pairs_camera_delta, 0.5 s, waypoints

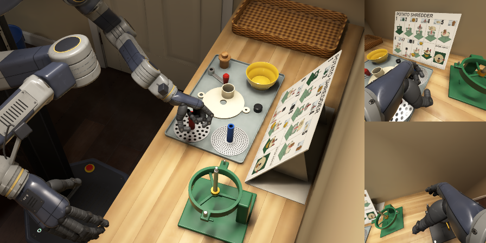R -188 164 879, 58 18 79, 55 64 -54, 96, tips 15 -12 123, 21 106 124, 4 106 125, -13 107 122, -28 104 102. L 46 28 1364, 20 94 27, -96 25 -15, 21, tips 16 -22 107, 17 -72 108, 6 -44 74, -10 -41 66, -21 -39 60. Base. Camera 1997, -3 -64 -77

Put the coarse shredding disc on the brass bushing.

R: position x=+1 y=-1 z=+0 rotation rx=-0.1 ry=+0.0 rz=+0.1 | L: position x=-34 y=-89 z=+102 rotation rx=-13.0 ry=-6.9 rz=-15.7 thumb thumb_x=+0 thumb_y=+0 thumb_z=+0 index index_x=+1 index_y=+1 index_z=+0 middle middle_x=+0 middle_y=+0 middle_z=+0 little little_x=+0 little_y=+0 little_z=+0 | base forward=+0 left=+0 turn_left=+0.0
